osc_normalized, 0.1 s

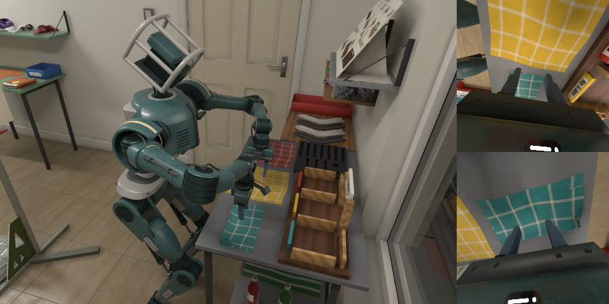R 377 -99 830, 1 1 -100, -1 -100 -1, 51. L 386 100 875, 0 -14 -99, 100 -1 0, 48. Base. Camera 560 -959 1629, -24 82 -52, 96 29 2

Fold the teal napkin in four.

[-0.006, -0.003, -0.035, 0.000, 0.000, 0.000, 0.08, 0.000, 0.000, 0.000, 0.000, 0.000, 0.000, 0.12, 0.000, 0.000, 0.000]
